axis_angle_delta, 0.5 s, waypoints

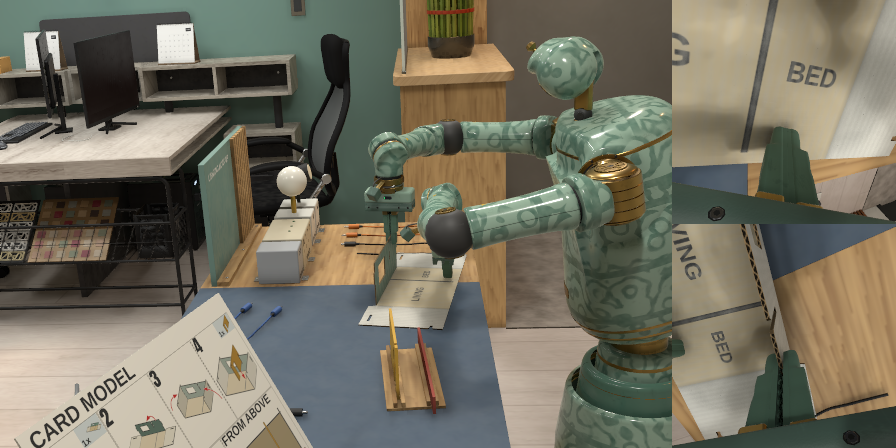R 553 -98 92, 0 0 -100, 99 -15 0, 2. L 423 -65 18, -5 -38 -92, -13 -92 38, 0. Base. Camera 439 1790 740, 12 -94 -30, -99 -11 -6

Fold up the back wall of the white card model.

right position: 0.5 1.3 0.0; rotation: -0.08 -0.03 1.00 2.6; gripper: 0.0
left position: 2.0 5.7 3.1; rotation: 0.62 -0.70 0.35 0.4; gripper: 2.2
base: 0.0 0.0 0.0
